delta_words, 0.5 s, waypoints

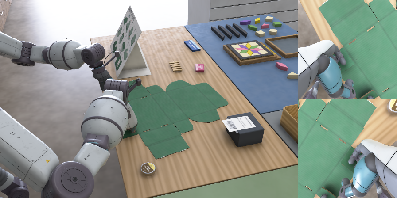R -138 882 1119, -26 60 76, 36 79 -50, 31, tips 23 22 137, 24 92 138, 9 54 93. L -182 884 1223, 37 60 -71, 11 -78 -61, 32, tips 24 -22 137, 24 -93 138, 8 -54 94. Base. Camera 941, -2 58 82, 100 4 0

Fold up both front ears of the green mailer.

R right 10 up 13 near 22 tipnear 2 cw 1 tipright 1 open 1t500500500i499502500m499500500 L left 9 up 13 away 23 tipaway 2 ccw 1 tipleft 1 open 1t500501499i499499501m500500499 B500500500
